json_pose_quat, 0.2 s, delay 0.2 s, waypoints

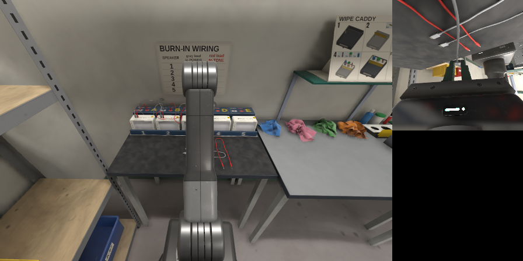R 489 53 77, -61 35 -71, -49 -87 0, 14. Base. Head 3 38. Camera -82 5 623, 79 4 -62, 5 -100 0
{"arm": {"position": [0.489, 0.053, 0.077], "rotation": [0.099, -0.894, 0.235, 0.370], "gripper": 0.014}, "base": [0.000, 0.000, 0.000], "head": [0.052, 0.662]}

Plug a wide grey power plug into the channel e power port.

{"arm": {"position": [0.513, 0.032, 0.116], "rotation": [0.074, -0.922, 0.217, 0.312], "gripper": 0.000}, "base": [0.000, 0.000, -0.001]}
